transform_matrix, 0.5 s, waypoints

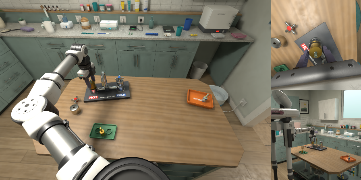R 835 230 949, 1 -1 -100, 96 -27 1, 48. Base. Head -4 46. Camera 251 -6 1462, 70 -5 -72, -8 -100 0
matrix: 0.267 0.964 0.008 0.835 0.964 -0.267 -0.006 0.230 -0.004 0.010 -1.000 0.949; gripper: 0.048
base: 0.000 0.000 0.000
head: -0.078 0.798

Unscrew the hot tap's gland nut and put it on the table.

matrix: 0.168 0.986 0.008 0.835 0.986 -0.168 -0.005 0.230 -0.004 0.009 -1.000 0.949; gripper: 0.031
